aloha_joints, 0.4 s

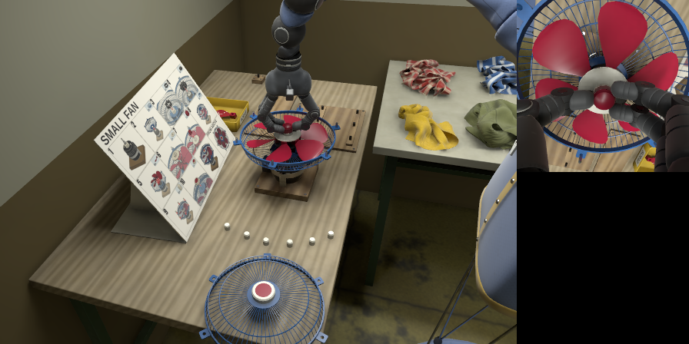R joints 123 31 -113 118 -72 21 154, 660 -109 165, 1 0 -100, 94 34 1, 18, tips 0 -21 158, 15 19 159, -15 19 159. Torso joints 622. Base. Camera 316 779 782, 34 -70 -62, -91 -41 -4
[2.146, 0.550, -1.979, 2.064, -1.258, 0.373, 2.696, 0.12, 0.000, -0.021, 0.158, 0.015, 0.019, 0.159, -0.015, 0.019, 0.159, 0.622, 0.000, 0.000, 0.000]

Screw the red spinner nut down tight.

[2.148, 0.546, -1.983, 2.063, -1.256, 0.377, 2.697, 0.14, 0.000, -0.024, 0.158, 0.015, 0.021, 0.160, -0.015, 0.021, 0.159, 0.622, 0.000, 0.000, 0.000]
